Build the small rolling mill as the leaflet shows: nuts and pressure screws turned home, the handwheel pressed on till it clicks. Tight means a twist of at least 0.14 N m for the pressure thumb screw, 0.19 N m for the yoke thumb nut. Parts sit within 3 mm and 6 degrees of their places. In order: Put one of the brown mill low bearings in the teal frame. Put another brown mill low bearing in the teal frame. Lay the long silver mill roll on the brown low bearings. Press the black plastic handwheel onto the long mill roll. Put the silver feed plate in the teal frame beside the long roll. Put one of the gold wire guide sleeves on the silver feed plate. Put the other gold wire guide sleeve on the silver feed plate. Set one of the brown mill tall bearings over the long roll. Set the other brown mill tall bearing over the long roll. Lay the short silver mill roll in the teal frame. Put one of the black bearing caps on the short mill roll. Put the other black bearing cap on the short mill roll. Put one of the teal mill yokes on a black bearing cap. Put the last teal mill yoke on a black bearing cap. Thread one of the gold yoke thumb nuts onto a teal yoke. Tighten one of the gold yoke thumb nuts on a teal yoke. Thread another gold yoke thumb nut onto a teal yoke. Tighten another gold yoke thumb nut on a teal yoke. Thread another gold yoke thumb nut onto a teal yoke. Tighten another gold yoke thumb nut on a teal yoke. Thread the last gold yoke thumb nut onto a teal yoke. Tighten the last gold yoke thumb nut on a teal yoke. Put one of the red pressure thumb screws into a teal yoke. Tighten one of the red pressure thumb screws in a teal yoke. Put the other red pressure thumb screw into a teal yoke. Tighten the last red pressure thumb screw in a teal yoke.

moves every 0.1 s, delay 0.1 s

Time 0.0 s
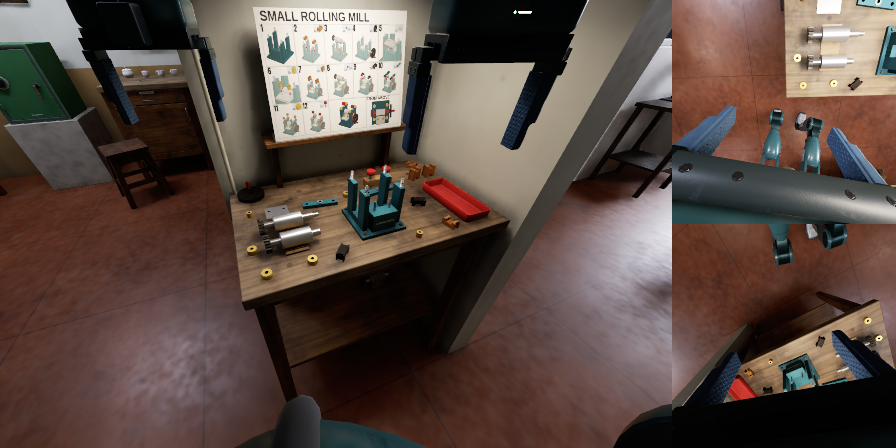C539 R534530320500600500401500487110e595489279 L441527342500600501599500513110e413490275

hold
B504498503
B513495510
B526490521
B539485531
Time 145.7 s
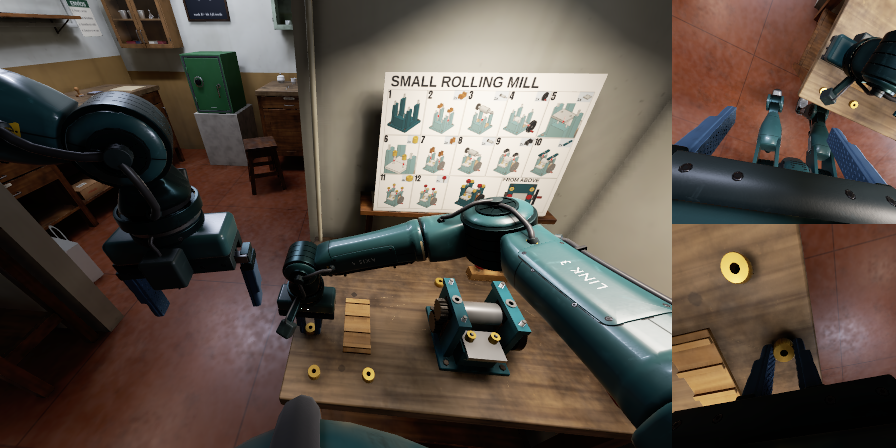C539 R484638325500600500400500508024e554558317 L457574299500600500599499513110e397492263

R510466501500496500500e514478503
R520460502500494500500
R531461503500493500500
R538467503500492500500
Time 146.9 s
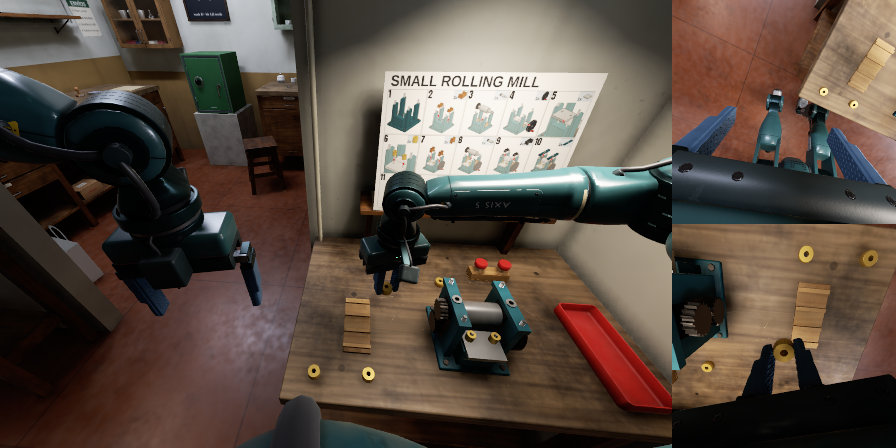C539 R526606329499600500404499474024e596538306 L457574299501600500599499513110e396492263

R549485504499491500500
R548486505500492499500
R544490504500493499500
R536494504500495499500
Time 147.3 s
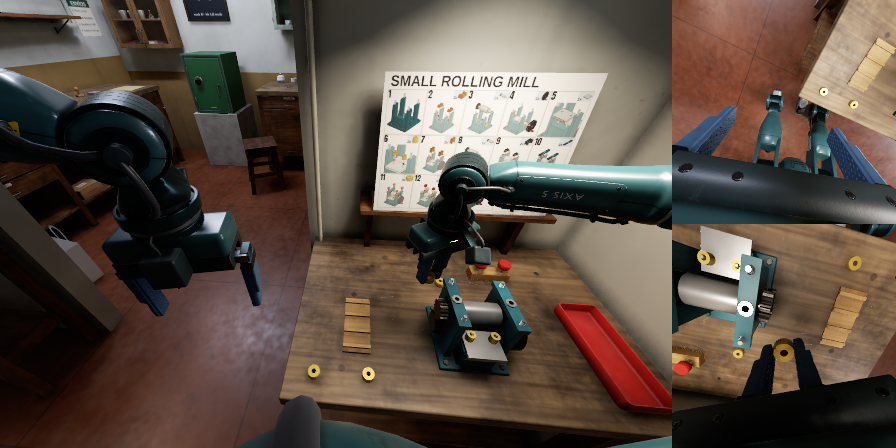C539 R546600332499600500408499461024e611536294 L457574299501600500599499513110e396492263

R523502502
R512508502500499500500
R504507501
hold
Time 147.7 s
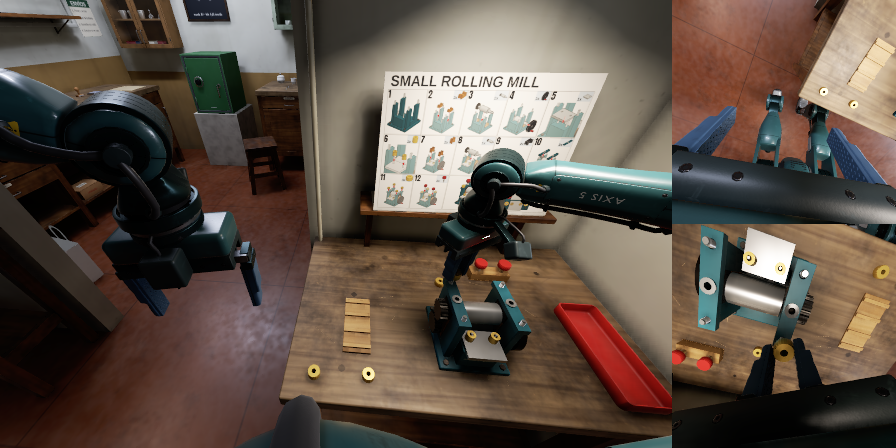C539 R557600333500600500410500457024e617537288 L457574299501600500599499513110e397492263

hold
hold
R500501500
R500502500
R499504500
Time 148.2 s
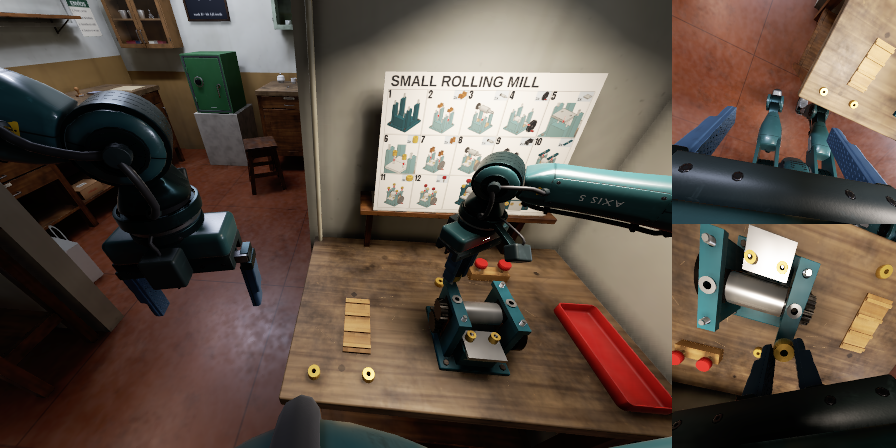C539 R557601333500600500410500457024e617538287 L457574299500600500599499513110e397492263

R499505500
R500506500
R500506500
R500505500
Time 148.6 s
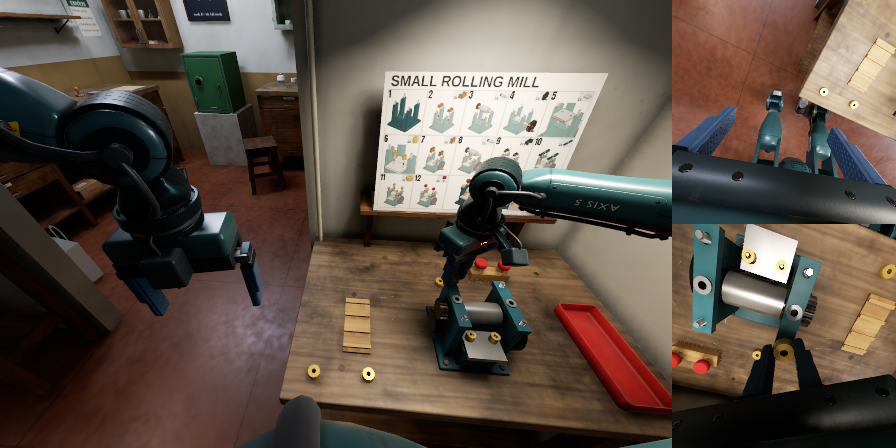C539 R557603333500600500410500457024e616538288 L457574299500600500599500513110e397492263

R500503500
hold
hold
R500502500500523500500e500497500
R500503500500547500500
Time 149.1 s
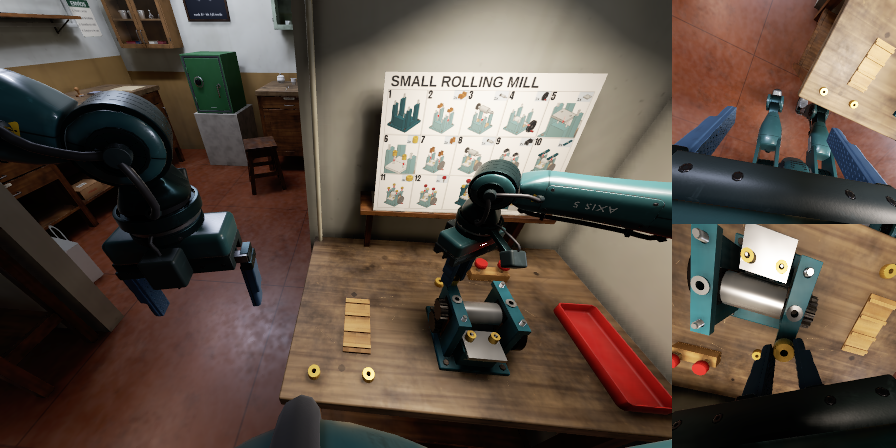C539 R557603333500600500410500457024e616539288 L457574299500600500599499513110e397492263

R500503500500558500500
R500503500500559500500
R500503500500558500500
R500503500500558500500e500498500
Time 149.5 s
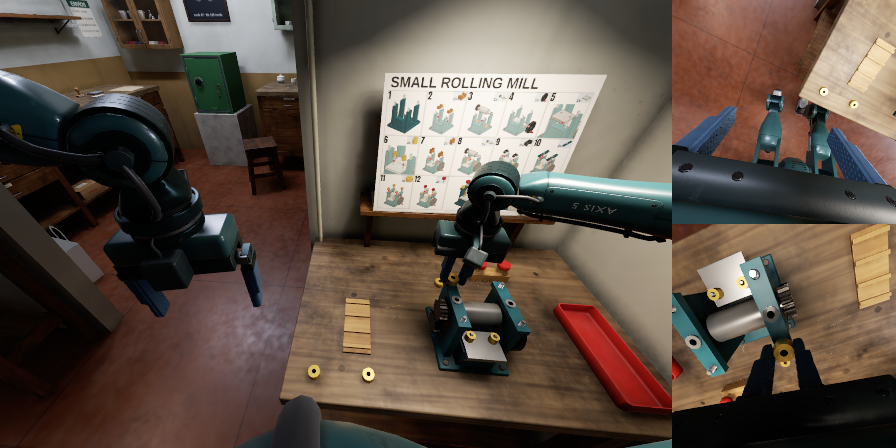C539 R557604333500600500404500529024e616539288 L457574299500600500599499513110e397492264

R500503500500558500500
R500503500500559500500
R500503500500559500500
R500503500500559500500
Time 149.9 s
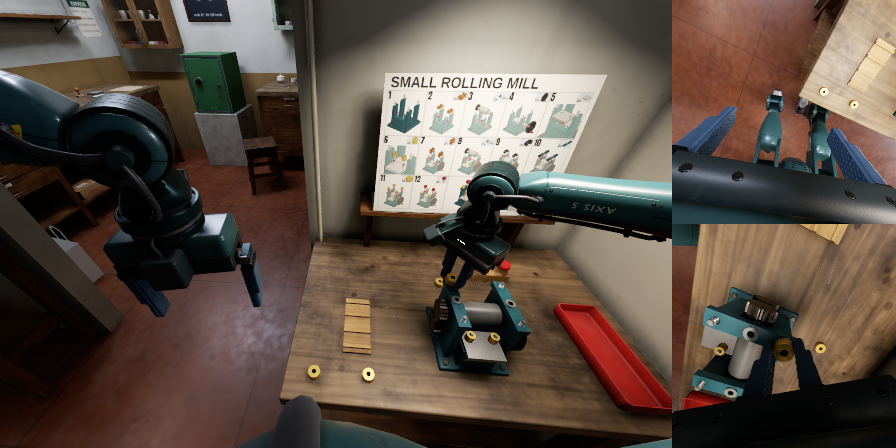C539 R557604333500600500457500590024e616539288 L457574299500600500599499513110e397492264

R500503500500559500500e500498500
R500503500500559500500
R500503500500559500500
R500503500500560500500
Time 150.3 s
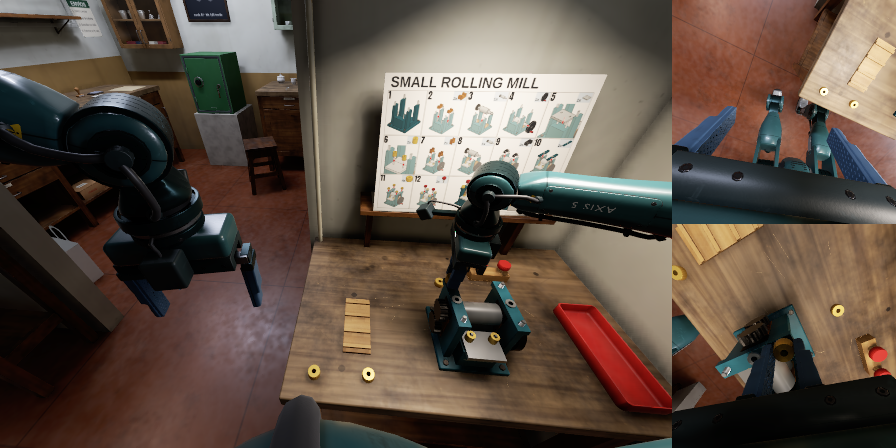C539 R557604333500600500539500592024e616538288 L457574299500600500599499513110e397492264

R500503500500559500500
R500503500500559500500e500498500
R500503500500559500500
R500503500500559500500
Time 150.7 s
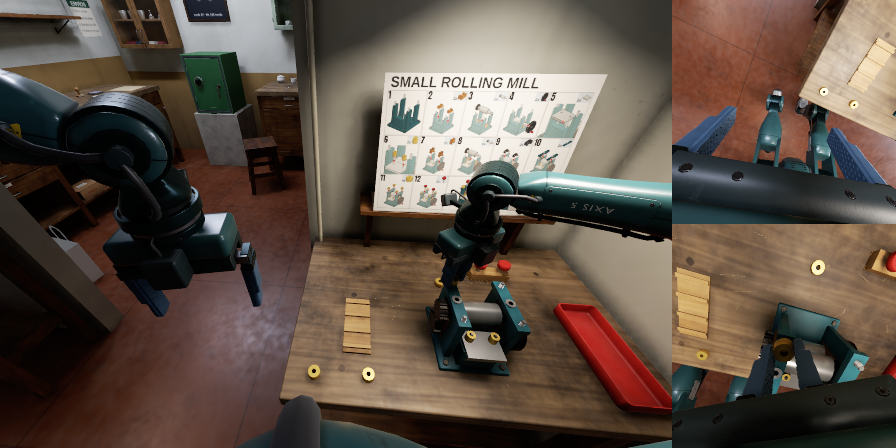C539 R557604333500600500595500532024e616539288 L457574299500600500599499513110e397492264

R500503500500559500500
R500503500500558500500
R500503500500559500500e501498499
R500503500500559500500
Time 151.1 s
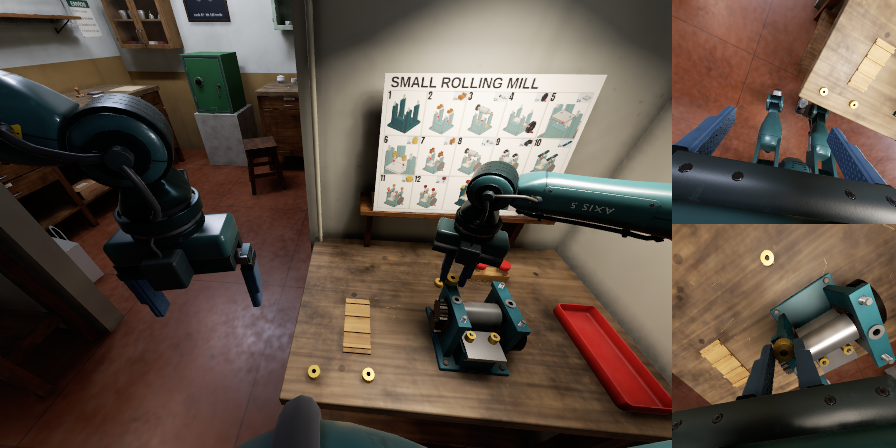C539 R557604333500600500587500451024e616539288 L457574299500600500599499513110e397492264

R500503500500559500500
R500503500500559500500
R500503500500559500500
R500503500500555500500e500498500
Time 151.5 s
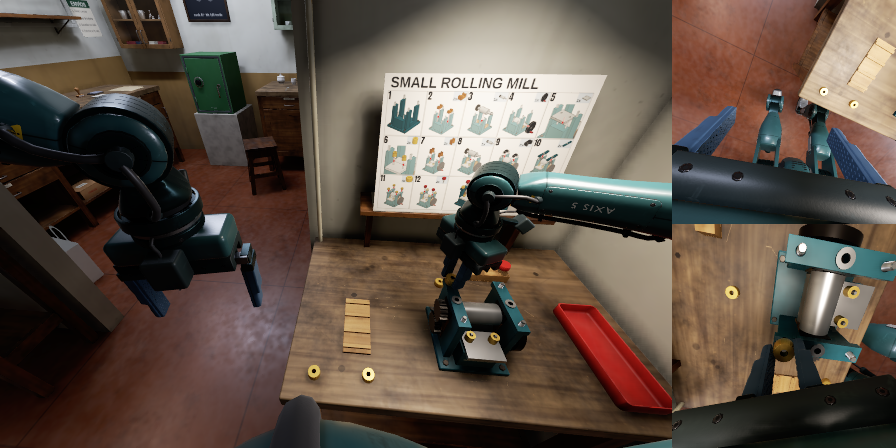C539 R557604333500600500521500402024e616539288 L457574299500600500599499513110e397492264

R500503500500535500500
hold
R500503500500503500500
hold
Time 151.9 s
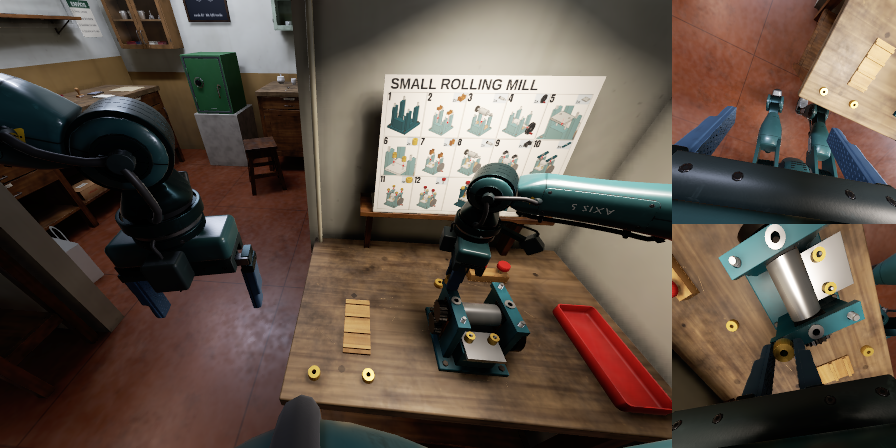C539 R557605333500600500469500405024e616539288 L457575299500600500599499513110e397492264

hold
R500500500
hold
hold
hold
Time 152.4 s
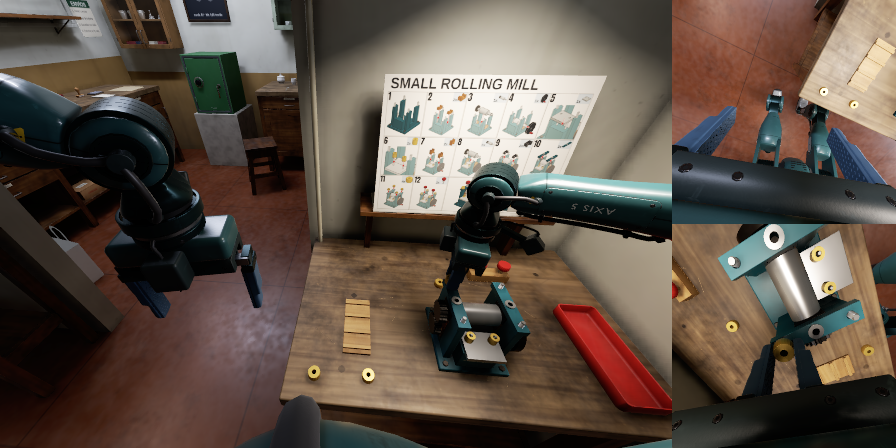C539 R557605333500600500469500405024e616539288 L457575299500600500599500513110e397492264

R500500500500500500510
R500500500500500500508
hold
hold
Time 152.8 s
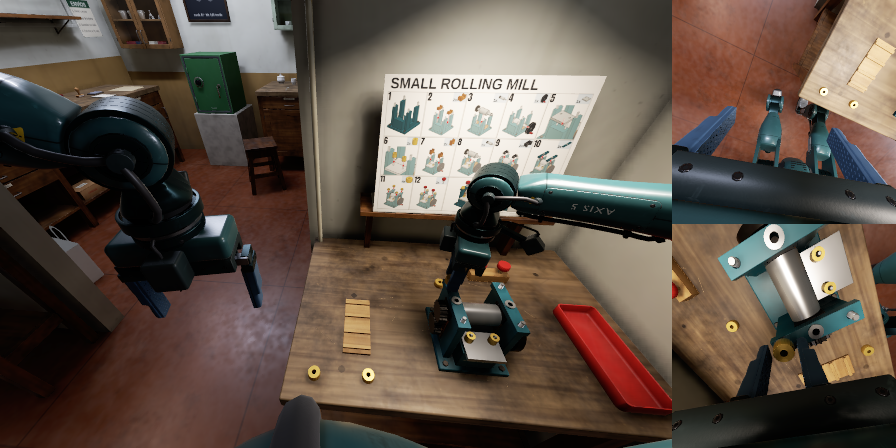C539 R557605333500600500469500405032e616539288 L457575299500600500599499513110e397492264

R500500500500498500500
R500501500500481500500
R500503500500459500500
R500502500500446500500
R500501500500442500500e499499501
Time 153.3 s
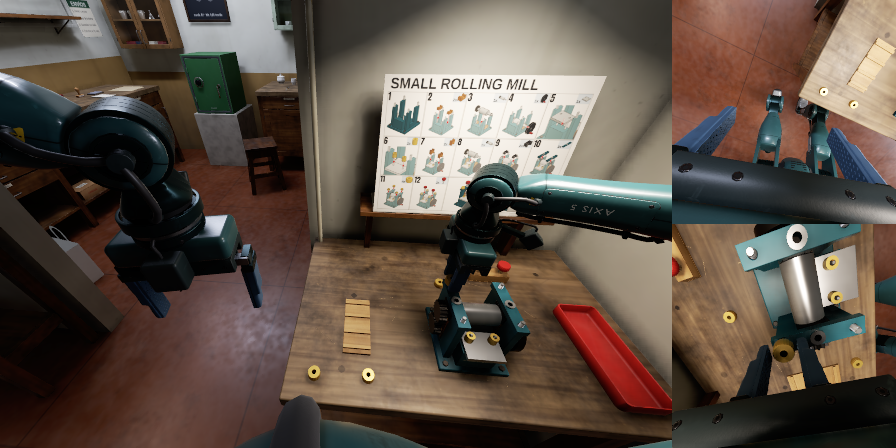C539 R557605333500600500496500400032e616539288 L457575299500600500599499513110e397492264

R500500500500441500500
R500500500500442500500
R500501500500442500500
R500500500500442500500e501498499
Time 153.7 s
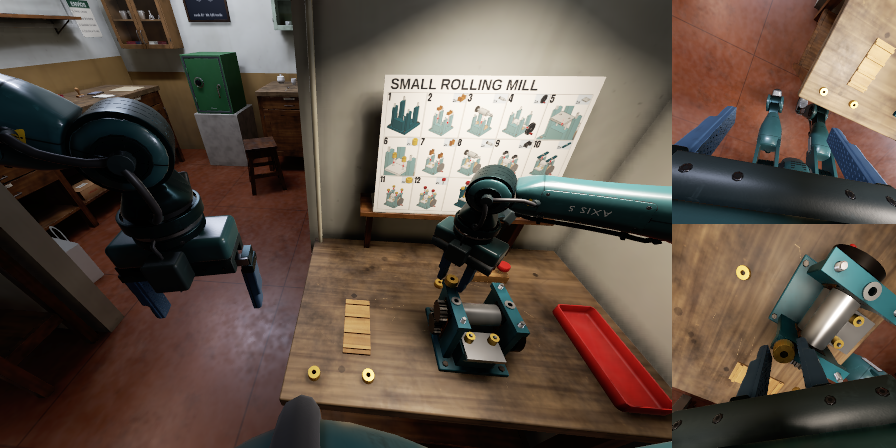C539 R557606333500600499573500431032e616540288 L457575299500600500599499513110e397492264

R500500500500442500500
R500500500500442500500
R500500500500442500500
R500500500500442500500e501499499
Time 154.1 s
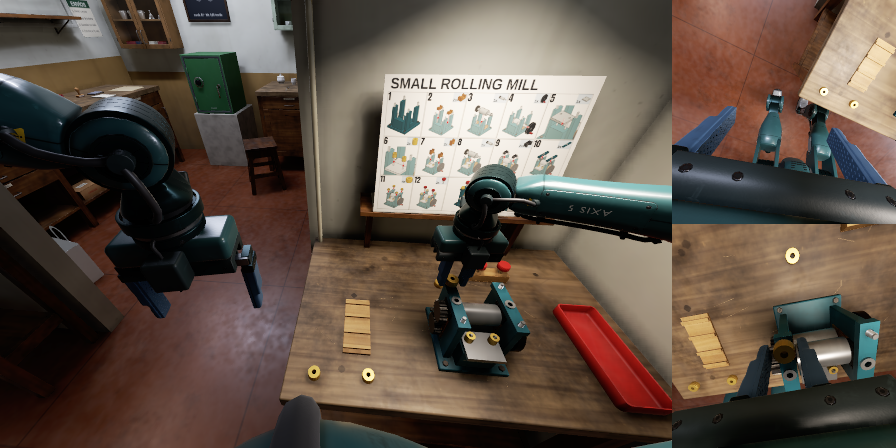C539 R557606333500600500600500508032e616539288 L457575299500600500599500513110e397492264

R500500500500442500500
R500500500500442500500
R500500500500442500500
R500500500500442500500e501498499
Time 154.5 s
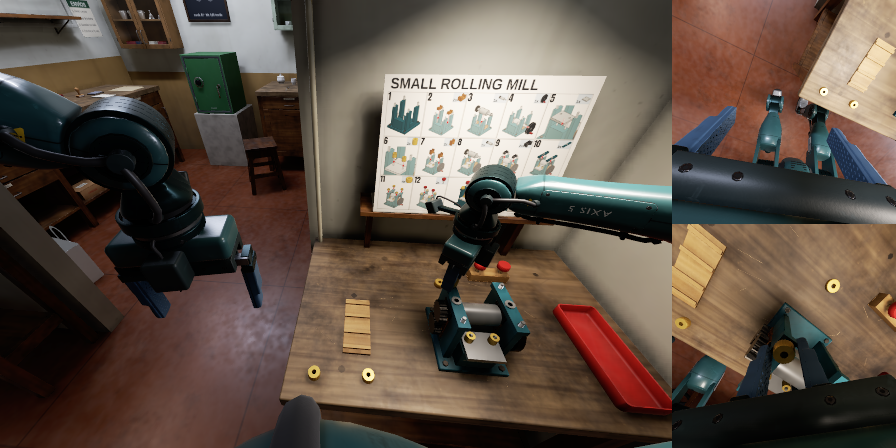C539 R557605333501600500560500580032e616539288 L457575299500600500599499513110e397492264

R500500500499442500500
R500500500499441500500
R500500500500441500500
R500500500500442500500e501499499
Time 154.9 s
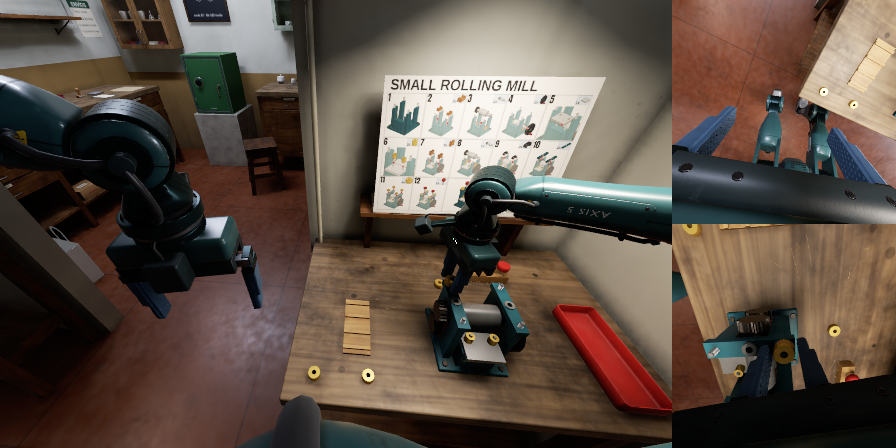C539 R557606333500600500480500598032e616540288 L457575299500600500599499513110e397492264

R500500500500442500500
R500500500500441500500
R500500500499442500500
R501500500499442500500e500499500
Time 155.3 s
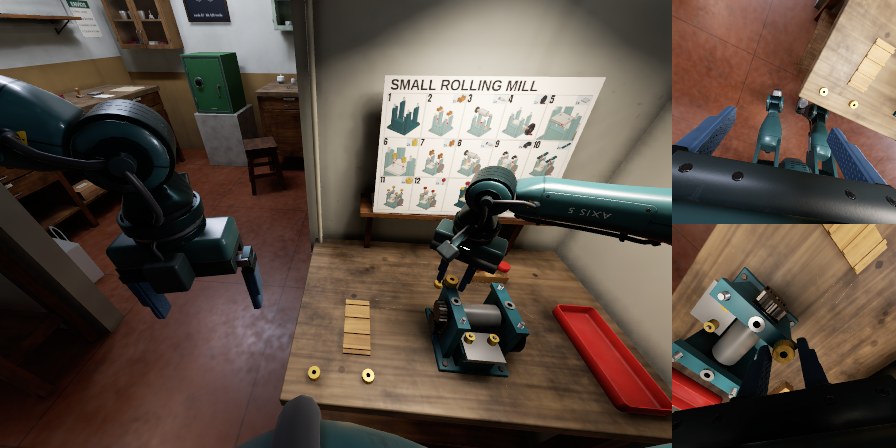C539 R557606333500600500413500549032e616540288 L457575299500600500599499513110e397492264

R500500500500442500500
R500500500500443500468
R500501500500460500500
R500500500500483500500
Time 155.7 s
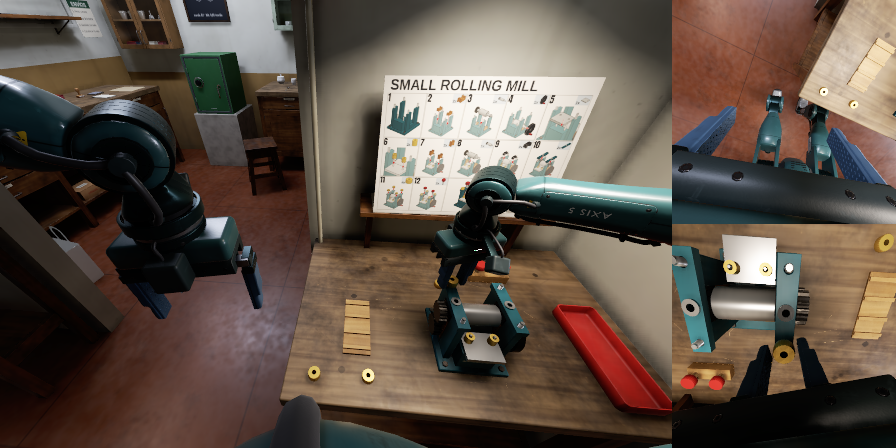C539 R557606333500600500405500469029e616540288 L457575299500600500599499513110e397492264

hold
R500500500500502500500
R500500500500519500500e500497500
R500500500500541500500
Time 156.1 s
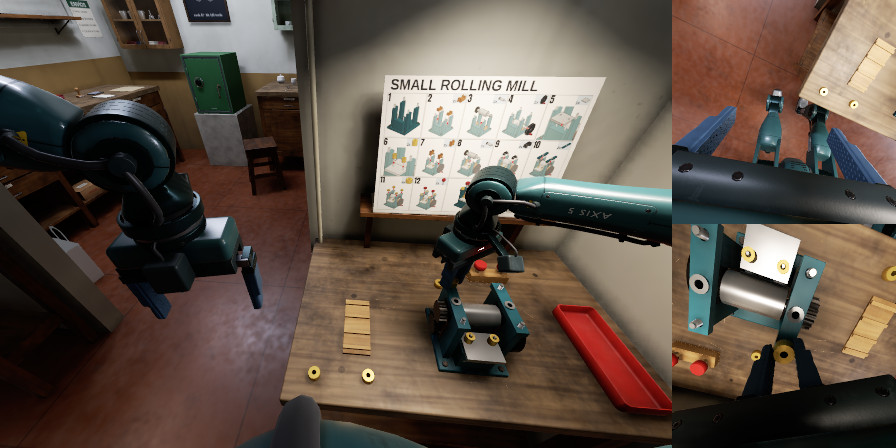C539 R557606333500600500410500456024e616540288 L457575299500600500599500513110e397492264

R500500500500554500500
R500500500500557500500e501499499
R500500500500559500500
R500500500500559500500
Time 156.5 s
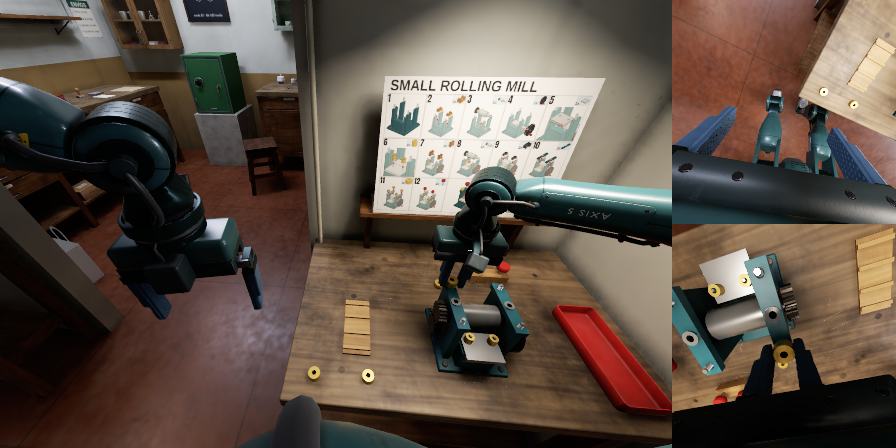C539 R557606333500600500403500523024e616540288 L457576299500600500599500513110e397492264

R500500500500559500500
R500500500500558500500e499497500
R500500500500558500500
R500500500500558500500
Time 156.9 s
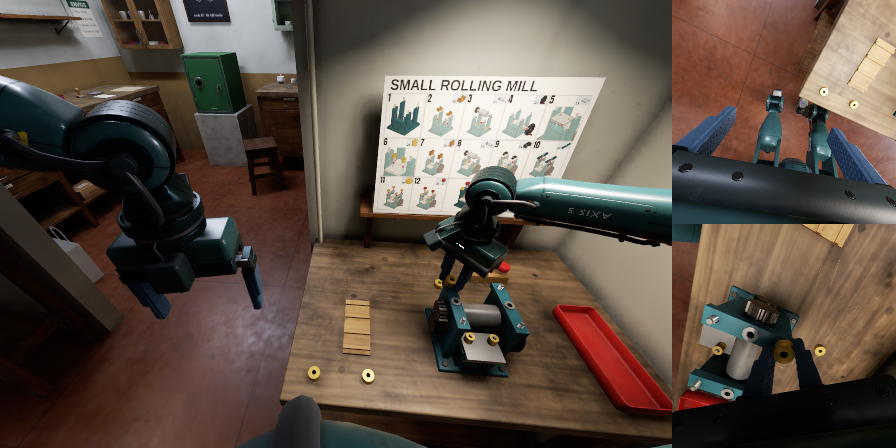C539 R557605333500600500454500589024e616539288 L457575299500600500599500513110e397492264

R500500500500558500500
R500500500500558500500
R500500500500558500500
R500501500500558500500e499496501
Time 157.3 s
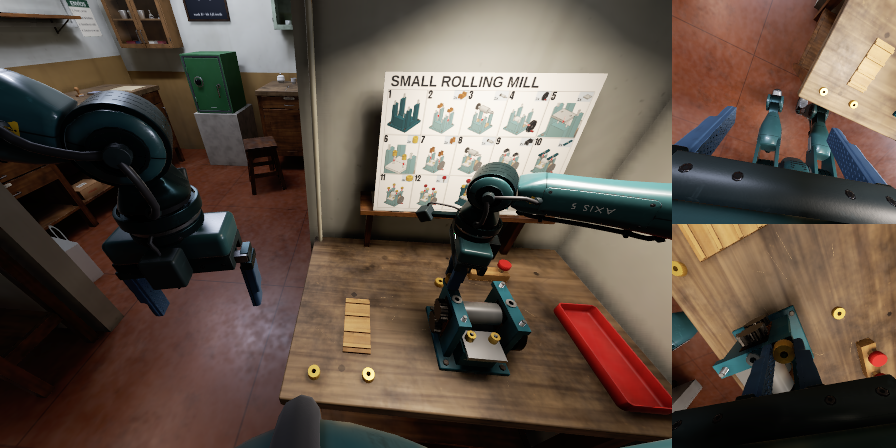C539 R557605333500600500535500594024e616539288 L457574299501600500599499513110e397492263

R500501500500558500500
R500501500500559500500
R500501500500559500500
R500501500500558500500
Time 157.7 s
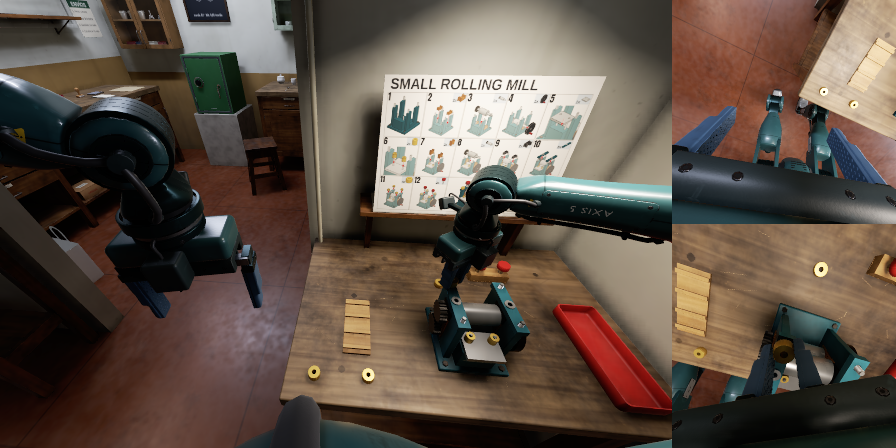C539 R557606333500600500594500535024e616539288 L457575299500600500599500513110e397492264

R500501500500558500500
R500501500500558500500e500498500
R500501500500558500500
R500501500500558500500
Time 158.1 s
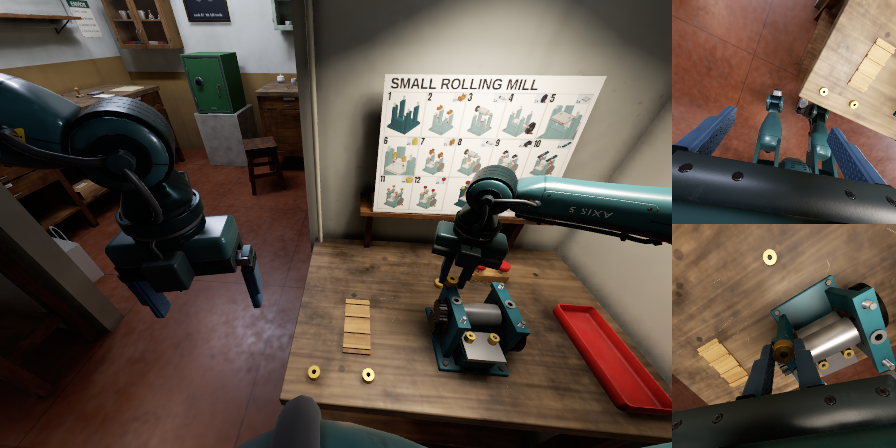C539 R557606333500600500589500454024e616539288 L457575299500600500599500513110e397492264

R500501500500558500500
R500501500500559500500
R500501500500559500500e500499500
R500501500500557500500
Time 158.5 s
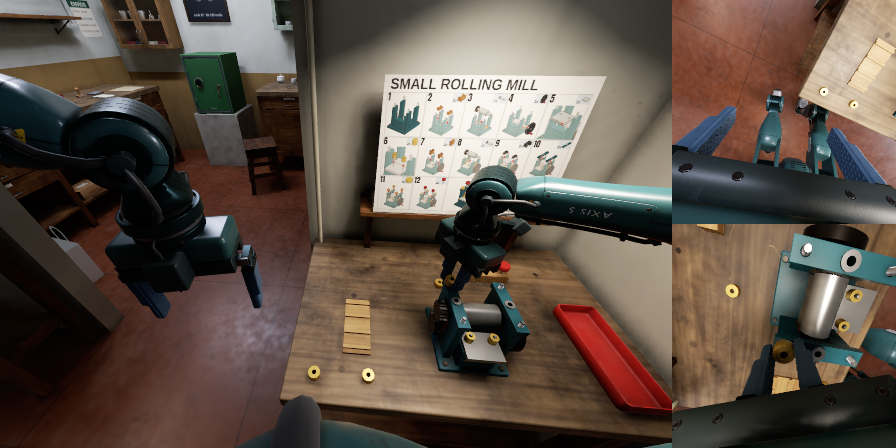C539 R557606333500600500525500403024e616540288 L457575299500600500599499513110e397492264

R500501500500540500500
R500501500500517500500
hold
hold
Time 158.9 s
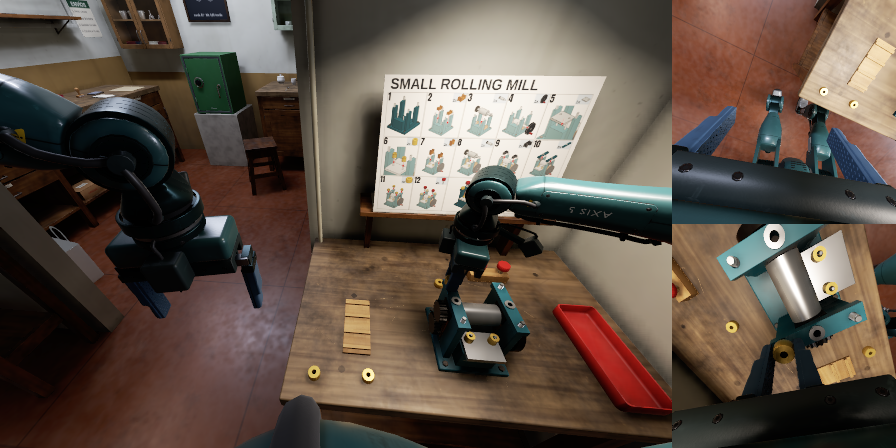C539 R557606333500600500468500405024e616540288 L457575299500600500599499513110e397492264

R500500500500500500510
R500500500500500500508
hold
R500500500
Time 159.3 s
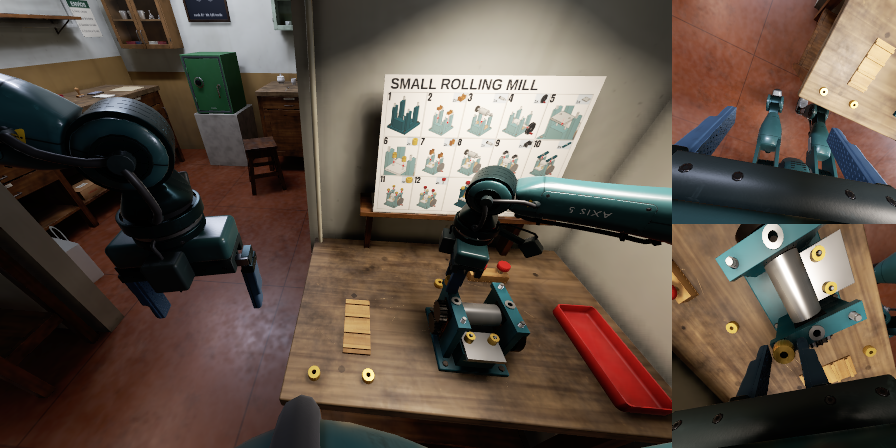C539 R557606333500600500468500405032e616540288 L457575299500600500599500513110e397492264

R500500500500491500500
R500500500500469500500
R500499500500450500500e501497499
R500499500500443500500
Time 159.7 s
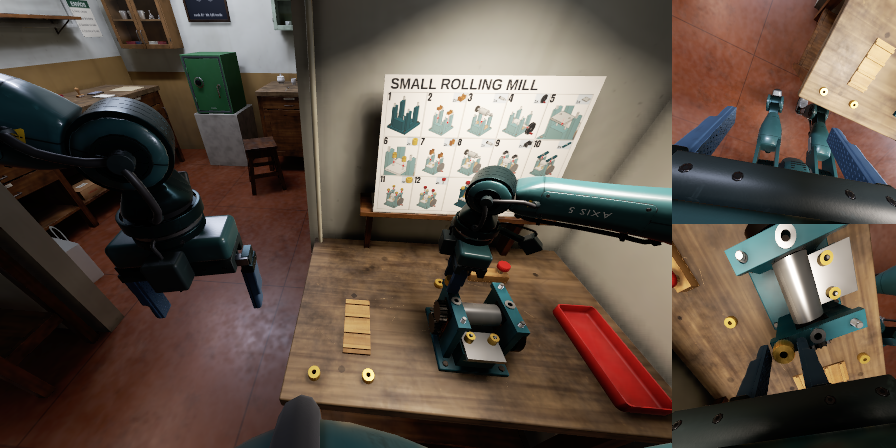C539 R557606333500600500486500401032e616540288 L457575299500600500599500513110e397492264

R500499501500442500500
R500500501500442500500
R500499500500441500500
R500499499500441500500e499496500
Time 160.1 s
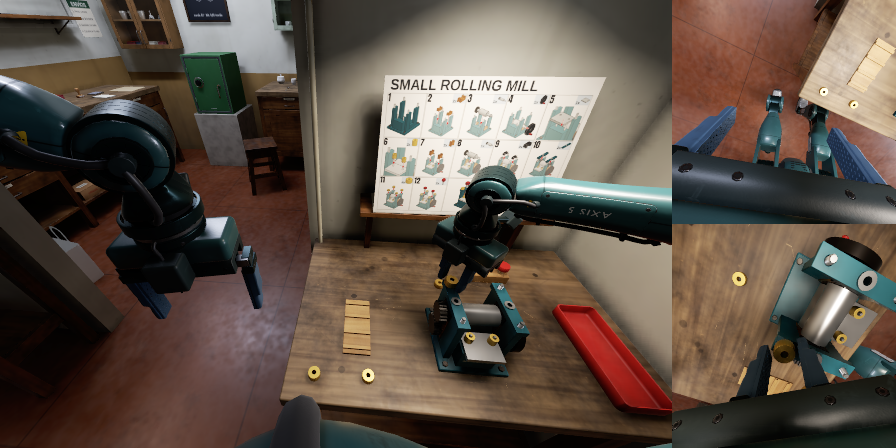C539 R557606333500600500564500423032e616540288 L457575299500600500599499513110e397492264

R500500500500441500500
R500500500500442500500
R500500500500442500500
R500500500500441500500
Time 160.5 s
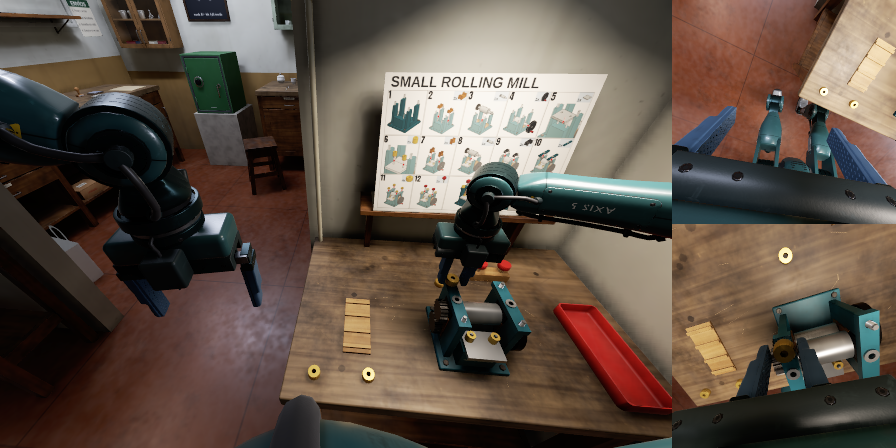C539 R557605333500600500600500497032e616538288 L457574299501600500599499513110e397492263

R500500500500441500500e499499501
R500500500500441500500
R500500500500443501500
R500500500500442501500
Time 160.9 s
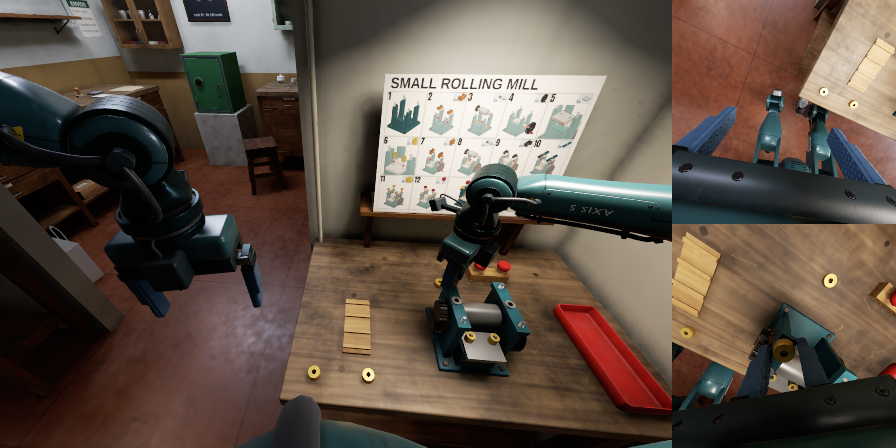C539 R557605333500600500568500573032e616539288 L457575299500600500599499513110e397492264

R500500500500442500500e500498500
R500500500500442500500
R500500500500441500500
R500500500500441500500
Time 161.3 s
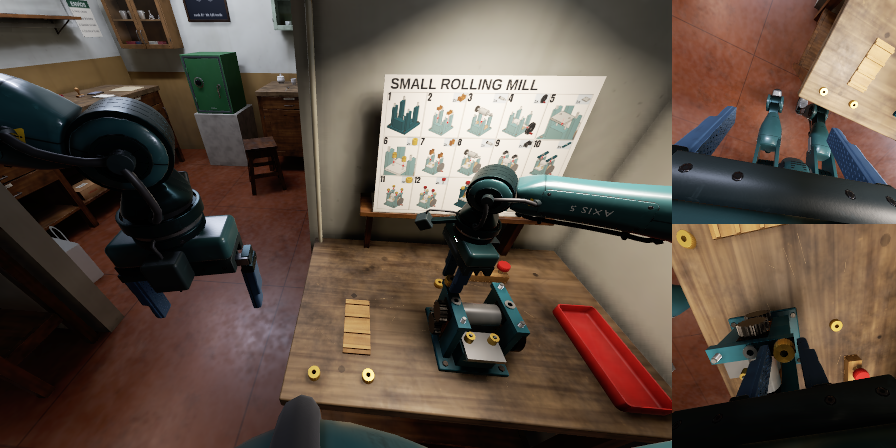C539 R557605333500600500491500600032e616539288 L457575299500600500599499513110e397492264

R500500500500442500500e500499500
R500500500500442500500
R500500500500442500500
R500500500500441500500
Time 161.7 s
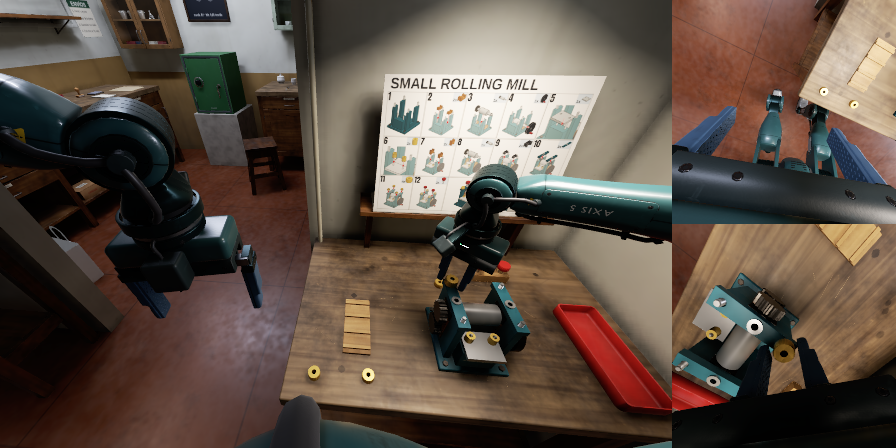C539 R557605333500600500419500559032e616539288 L457575299500600500599500513110e397492264

R500500500500442500500e500498500
R500500500500442500500
R500500500500450500468
R500500500500472500500
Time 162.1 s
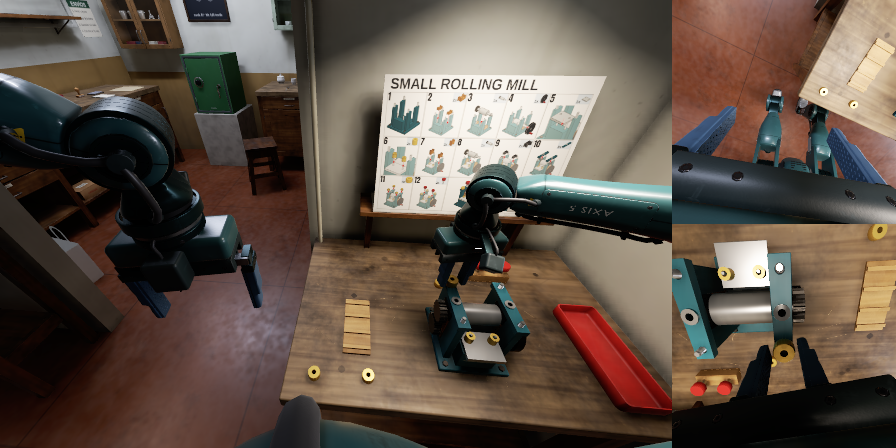C539 R557605333500600500402500479032e616539288 L457575299500600500599499513110e397492264

R500500500500492500500
hold
R500500500500509500500
R500500500500530500500
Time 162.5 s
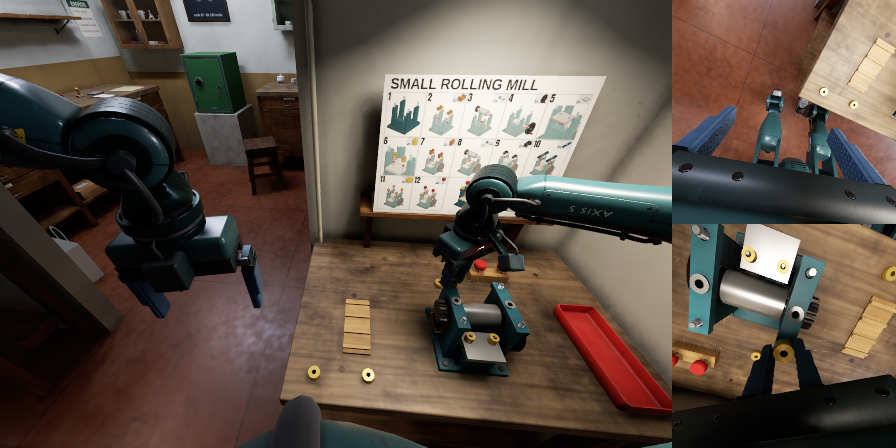C539 R557605333500600500411500455024e616540288 L457575299500600500599500513110e397492264

R500500500500549500500e501498499
R500500500500557500500
R500500500500558500500
R500500500500558500500
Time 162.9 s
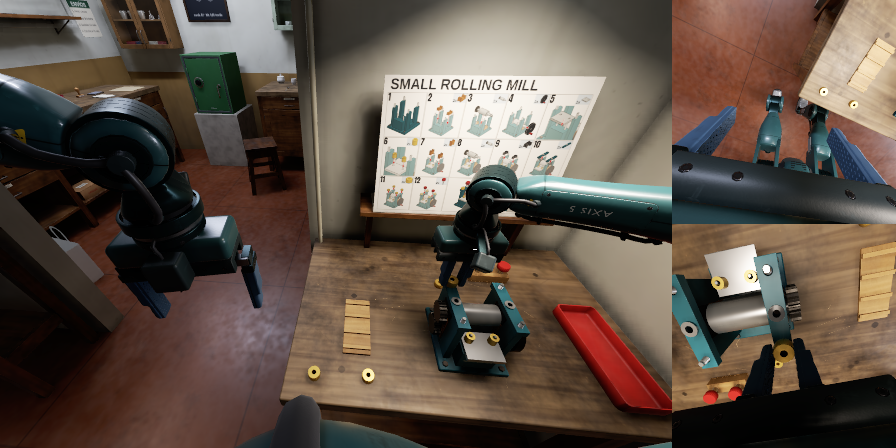C539 R557606333500600500401500513024e616540288 L457575299500600500599499513110e397492264

R500500500500558500500e500499500
R500500500500559500500
R500500500500559500500
R500500500500558500500e498497501
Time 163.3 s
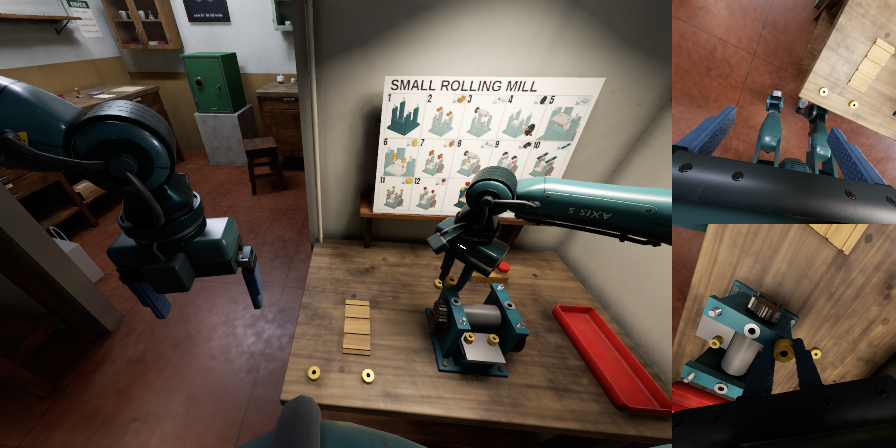C539 R557606333500600500445500583024e616540288 L457575299500600500599499513110e397492264

R500500500500558500500
R500500500499558500500
R500500500499559500500
R500500500500558500500
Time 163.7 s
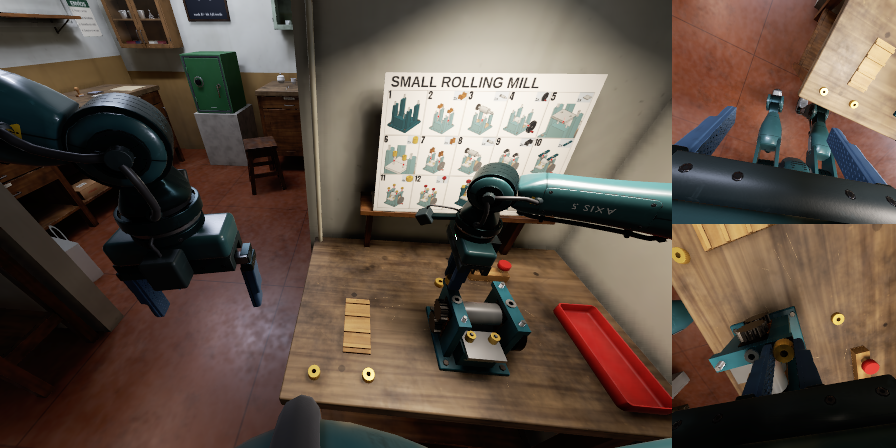C539 R557605333500600500525500597024e616538288 L457574299500600500599499513110e397492263

R500500500500559500500
R500500500500559500500e500498500
R500500500500558500500
R500500500499558500500
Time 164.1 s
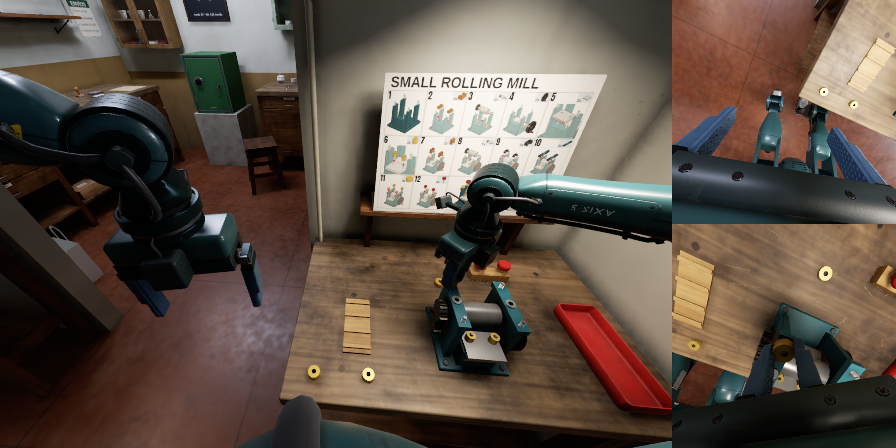C539 R557605333500600500589500545024e616539288 L457574299500600500599499513110e397492264

R500500500499558500500
R500500500500559500500e500498500
R500500500500558499500
R500500500500558499500
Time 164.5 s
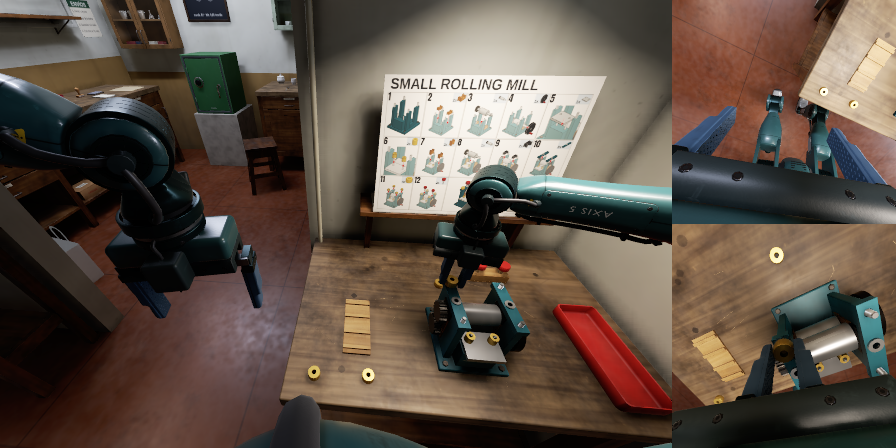C539 R557606333499600500593500463024e616540288 L457575299500600500599500513110e397492264

R500500500500558500500
R500500500500558500500
R500500500499558500500e500498500
R500500500499558500500
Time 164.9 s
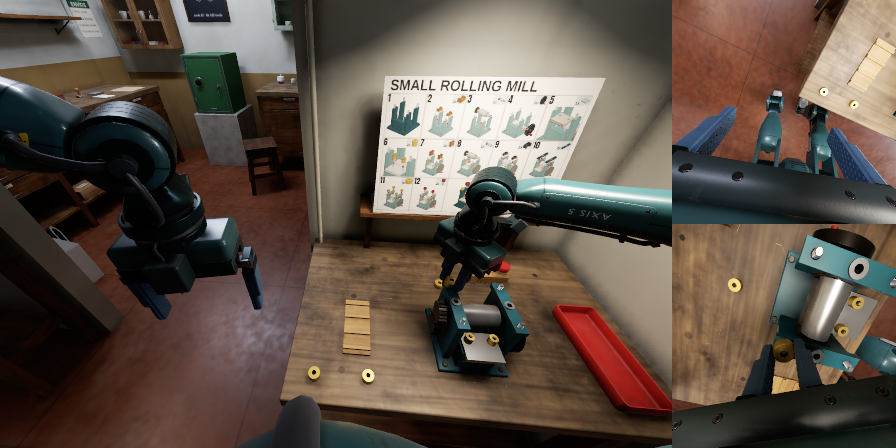C539 R557606333500600500534500406024e616541288 L457576299500600500599500513110e397492264

R500500500499550500500
R500500500500528500500
R500500500500510500500
hold
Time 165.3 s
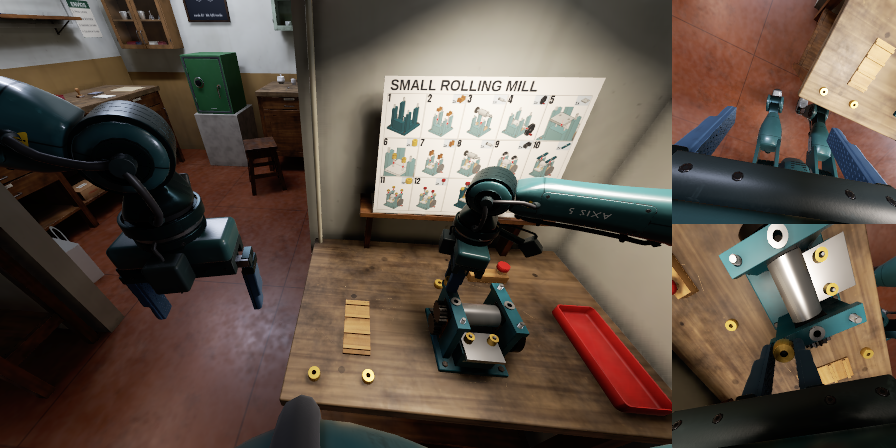C539 R557606333500600500470500405024e616540288 L457575299500600500599500513110e397492264

hold
R500500500500500500510
R500500500500500500508
hold
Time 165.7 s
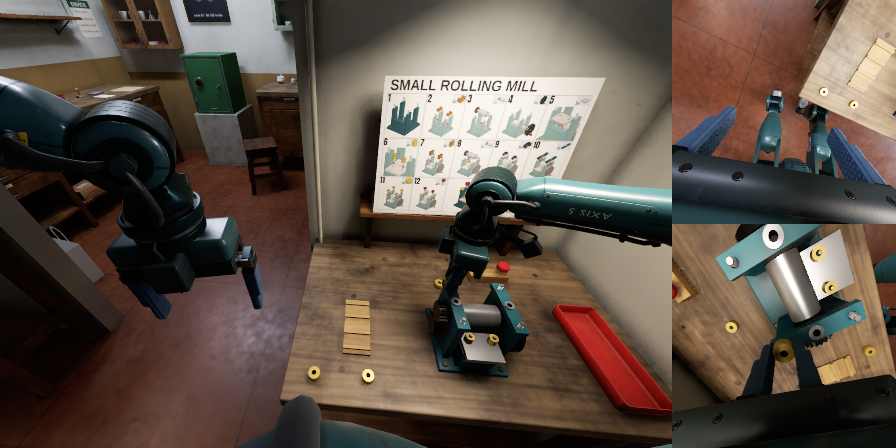C539 R557606333500600500468500405026e616540288 L457575299500600500599499513110e397492264

hold
R500500500500491500500
R500500500500469500500
R500500500500451500500e498497501
